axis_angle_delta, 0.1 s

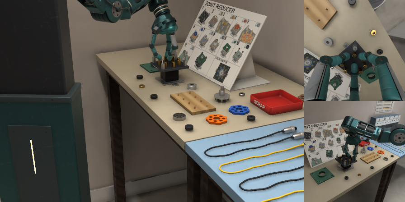R 484 -302 966, 0 0 -100, 70 72 0, 27, tips 0 -22 152, 19 11 152, -18 11 153. Base. Camera -1222 -441 1477, 92 11 -38, 10 -99 -3

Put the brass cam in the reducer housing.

position: -0.6 1.4 1.8; rotation: 0.00 0.00 1.00 3.5; gripper: 2.9; thumb: 0.0 -0.1 0.0; index: 0.1 0.1 0.0; middle: -0.1 0.1 0.0
base: 0.0 0.0 0.0
